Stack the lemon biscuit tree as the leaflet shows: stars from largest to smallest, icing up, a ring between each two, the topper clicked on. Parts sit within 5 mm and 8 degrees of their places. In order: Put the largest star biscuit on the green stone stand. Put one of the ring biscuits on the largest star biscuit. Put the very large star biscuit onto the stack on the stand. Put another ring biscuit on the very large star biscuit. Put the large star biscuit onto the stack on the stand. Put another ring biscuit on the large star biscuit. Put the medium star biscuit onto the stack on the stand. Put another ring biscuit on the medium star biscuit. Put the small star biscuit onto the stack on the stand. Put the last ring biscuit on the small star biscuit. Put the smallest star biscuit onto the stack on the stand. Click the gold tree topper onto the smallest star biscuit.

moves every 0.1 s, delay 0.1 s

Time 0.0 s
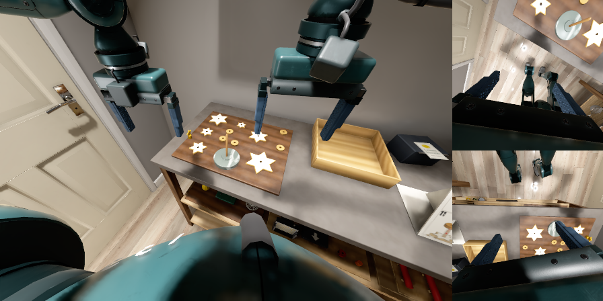C545 R529544306500600501401499516110e599502280 L457554318499600499599500485110e393491281 E509546

hold
B502502503
B507507509
B513515518
B519522526
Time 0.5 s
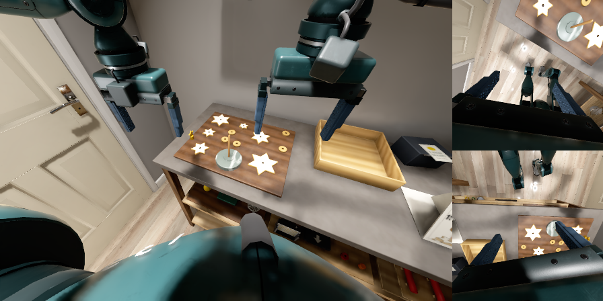C545 R529544306499600501401499516110e599502279 L457554318499600499599501485110e394491281 E509546

B524527533
B527531538
B529534541
B529535542
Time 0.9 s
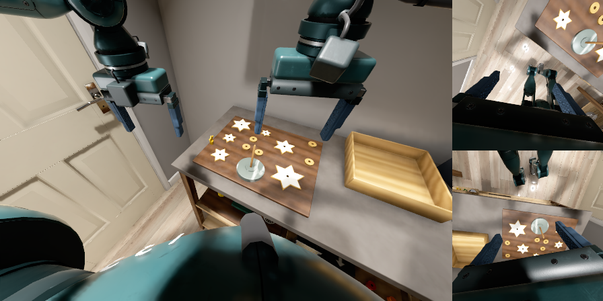C545 R529544306499600501401499516110e601502277 L457554318499600499599501485110e395491280 E509546

B528533540
B526530536
B522525531
B517519524
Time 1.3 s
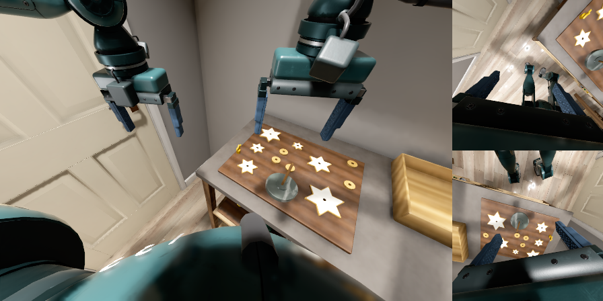C545 R529544306500600500401500516110e601502277 L457554318500600499599500485110e395491280 E509546

B511512516
B505505507
hold
hold
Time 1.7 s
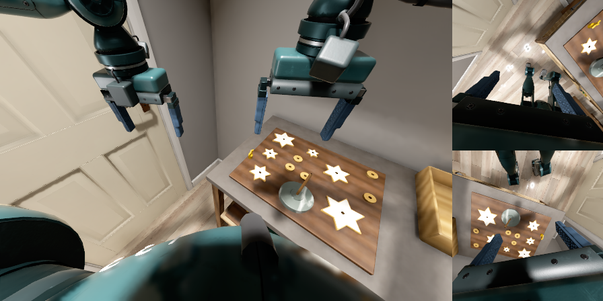C545 R529544306500600500401500516110e599502280 L457554318500600499599500485110e393491280 E509546

hold
hold
hold
hold
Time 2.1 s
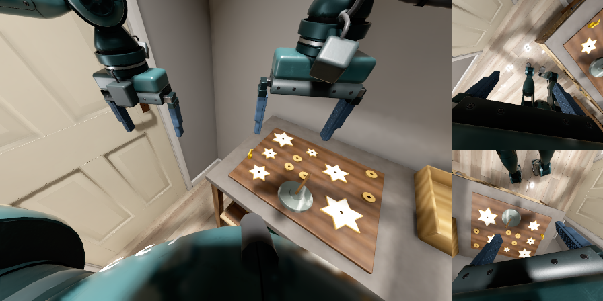C545 R529544306500600501401499516110e599502280 L457554318499600499599500485110e393491281 E509546

E499500
E484496
E456490
E421482
E394476
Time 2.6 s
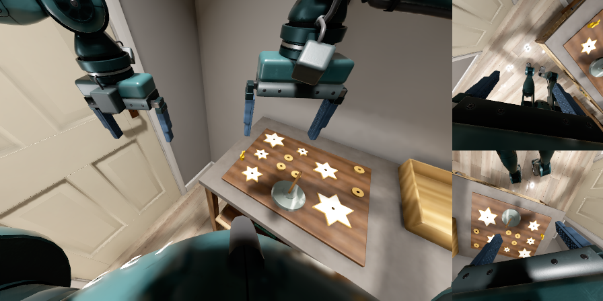C544 R521545308499600501400499506110e593502290 L448555313500600499600500495110e388491269 E503544

E381473
E387475
E412480
E447488
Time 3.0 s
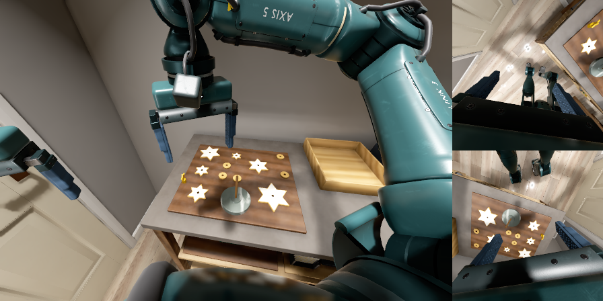C537 R478547307499600500411499454110e549505328 L413557274500600499589500546110e383494207 E473538

hold
hold
hold
hold
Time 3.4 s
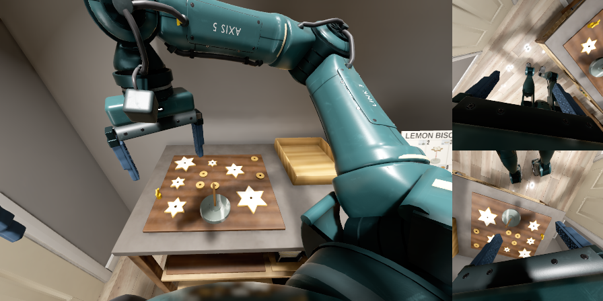C536 R471548305499600500415499447110e540505332 L409558266500600499585500553110e385494197 E468536

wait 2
R504502502500507499500
R510504504499515499500
R516505507498523499500
R520507508497530499500
